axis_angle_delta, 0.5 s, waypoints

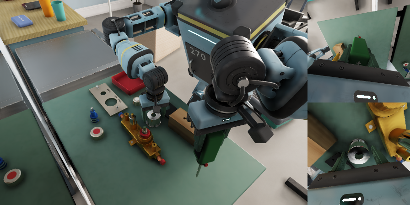R 403 6 874, 0 -1 -100, 94 -34 1, 72. L 499 327 1137, -1 0 -100, 93 -37 -1, 42. Base. Camera 767 456 1517, -45 -56 -69, -79 61 2

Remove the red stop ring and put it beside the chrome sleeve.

right position: 0.7 0.6 5.0; rotation: 0.10 -0.05 0.99 2.6; gripper: 6.7
left position: 0.0 0.0 0.1; gripper: 3.0
base: 0.0 0.0 0.0
